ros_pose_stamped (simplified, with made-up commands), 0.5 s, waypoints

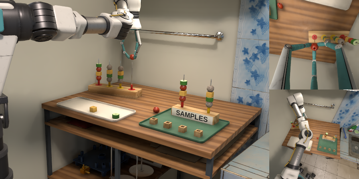R 395 -829 224, 0 0 -100, 100 1 0, 24, tips 0 -17 198, 17 10 199, -15 9 199. Base. Camera -1031 156 501, 79 -56 -26, -57 -82 2
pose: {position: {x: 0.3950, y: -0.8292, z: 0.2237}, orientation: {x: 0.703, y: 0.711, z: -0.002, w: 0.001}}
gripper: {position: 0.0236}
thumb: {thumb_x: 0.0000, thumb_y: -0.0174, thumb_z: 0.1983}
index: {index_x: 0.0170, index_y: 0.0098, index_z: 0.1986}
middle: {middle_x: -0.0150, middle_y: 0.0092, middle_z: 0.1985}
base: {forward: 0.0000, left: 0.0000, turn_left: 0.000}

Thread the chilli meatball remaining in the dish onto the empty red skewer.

pose: {position: {x: 0.3949, y: -0.8293, z: 0.1778}, orientation: {x: 0.703, y: 0.711, z: -0.002, w: 0.001}}
gripper: {position: 0.0087}
thumb: {thumb_x: 0.0000, thumb_y: -0.0103, thumb_z: 0.1963}
index: {index_x: 0.0041, index_y: 0.0025, index_z: 0.1939}
middle: {middle_x: -0.0033, middle_y: 0.0038, middle_z: 0.1945}
base: {forward: -0.0001, left: 0.0000, turn_left: 0.000}
